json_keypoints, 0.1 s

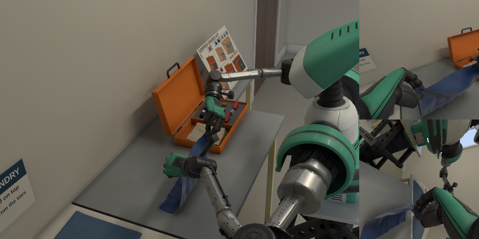R 464 -89 996, 28 54 -79, -80 59 12, 0, tips 16 43 122, 23 55 124, 6 54 123, -10 43 56, -22 42 51. L 465 149 994, 17 -49 -86, -97 7 -23, 0, tips 17 -43 122, 23 -56 124, 6 -54 124, -10 -43 56, -22 -42 51. Base. Camera -44 1103 1838, 40 -76 -51, -90 -43 -6
{"right": {"points": [430.9, -154.6, 1091.4, 472.4, -95.2, 995.2, 456.4, -83.4, 997.7], "thumb": [15.6, 43.5, 121.7], "index": [23.1, 54.8, 124.1], "middle": [5.6, 54.2, 123.1], "ring": [-10.0, 43.4, 55.8], "little": [-21.7, 41.5, 50.9]}, "left": {"points": [445.3, 207.4, 1097.1, 455.4, 149.2, 992.2, 474.9, 147.9, 996.7], "thumb": [16.6, -42.7, 122.0], "index": [23.0, -56.0, 124.4], "middle": [5.8, -53.8, 123.8], "ring": [-10.1, -42.6, 55.7], "little": [-21.9, -41.8, 50.9]}, "base": [0.0, 0.0, 0.000]}

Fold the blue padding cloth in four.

{"right": {"points": [408.5, -154.1, 1074.9, 451.7, -95.3, 979.1, 435.7, -83.5, 981.2], "thumb": [16.7, 50.6, 119.0], "index": [22.1, 50.1, 122.3], "middle": [5.5, 51.2, 121.7], "ring": [-10.1, 43.7, 55.5], "little": [-21.3, 41.5, 50.9]}, "left": {"points": [426.5, 207.8, 1080.9, 434.2, 149.3, 975.9, 453.6, 147.5, 980.2], "thumb": [16.7, -51.2, 118.7], "index": [22.2, -51.3, 122.7], "middle": [5.3, -50.0, 122.1], "ring": [-10.3, -42.9, 55.4], "little": [-21.4, -41.8, 50.9]}}
